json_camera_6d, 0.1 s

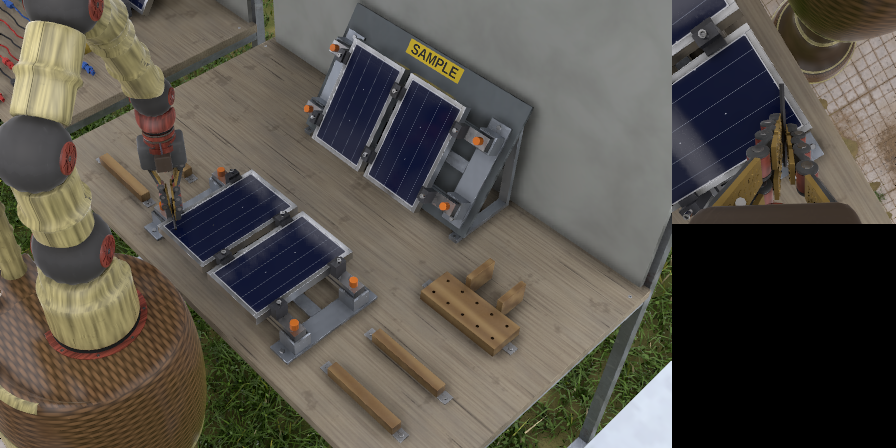R -344 -34 1882, 3 76 64, -98 16 -15, 3. Base. Camera 1475, 0 -69 -73
{"arm": {"position": [-0.344, -0.034, 1.882], "rotation": [0.216, 0.625, -0.750, -0.976, 0.158, -0.150], "gripper": 0.003}, "base": [0.000, 0.000, 0.000]}

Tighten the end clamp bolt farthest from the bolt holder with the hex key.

{"arm": {"position": [-0.344, -0.033, 1.883], "rotation": [0.246, 0.619, -0.746, -0.969, 0.180, -0.171], "gripper": 0.000}, "base": [0.000, 0.000, 0.000]}
